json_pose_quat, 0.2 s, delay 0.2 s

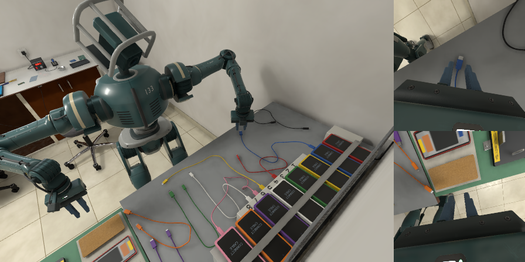R 332 -329 119, 17 4 -99, 14 -99 -1, 23. L 203 464 45, -18 11 -98, 50 87 0, 28. Base. Camera 852 -43 766, -70 27 -66, 44 89 -10
{"right": {"position": [0.332, -0.329, 0.119], "rotation": [0.012, -0.994, -0.068, -0.086], "gripper": 0.023}, "left": {"position": [0.203, 0.464, 0.045], "rotation": [0.102, -0.257, -0.961, -0.029], "gripper": 0.028}, "base": [0.000, 0.000, 0.000]}

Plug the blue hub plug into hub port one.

{"left": {"position": [0.205, 0.464, 0.014], "rotation": [0.102, -0.262, -0.959, -0.030]}}
